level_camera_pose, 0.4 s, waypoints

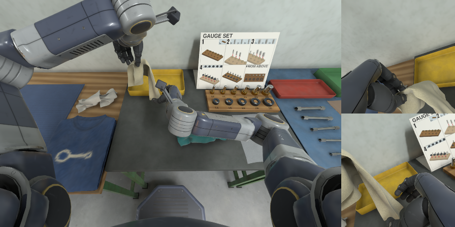R -49 407 384, -67 57 47, 58 0 82, 46, tips 15 17 124, 21 77 125, 4 77 125, -12 78 121, -28 80 109. L -122 270 421, -9 99 12, 44 14 -88, 0, tips 16 -36 125, 22 -50 126, 3 -51 125, -13 -47 122, -28 -49 109. Base. Head 0 54. Camera 582, 0 81 58, 100 0 0
R488602346433557547558500582046t500500500i500500500m500500500r500500500l500500500 L470568355491599512544514412000t500500500i500500500m500500500r500500500l500500500 B500500500 E500500

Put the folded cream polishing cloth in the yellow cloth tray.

R484605349433557547558501582046 Lt501480493i498512495m501505498
